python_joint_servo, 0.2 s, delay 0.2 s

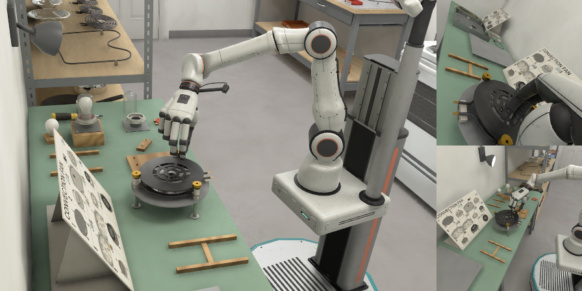R joints 35 7 108 31 82 -129, 555 -121 138, 15 17 -97, 66 71 22, 42, tips 20 32 177, 34 95 178, 9 95 178, -14 57 94, -30 56 84. Torso joints 385. Base. Camera 1146 1112 919, -44 -76 -48, -88 47 8
arm.servo_j([0.620, 0.125, 1.883, 0.540, 1.428, -2.246])
arm.gripper.move(0.042)
arm.move_thumb(0.020, 0.032, 0.177)
arm.move_index(0.034, 0.095, 0.178)
arm.move_middle(0.009, 0.095, 0.178)
arm.move_ring(-0.014, 0.057, 0.094)
arm.move_little(-0.030, 0.056, 0.084)
torso.move(0.385)
base.move(0.000, 0.000, 0.000)

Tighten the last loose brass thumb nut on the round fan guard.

arm.servo_j([0.586, 0.114, 1.898, 0.562, 1.398, -2.222])
arm.gripper.move(0.031)
arm.move_thumb(0.022, 0.043, 0.175)
arm.move_little(-0.030, 0.055, 0.084)
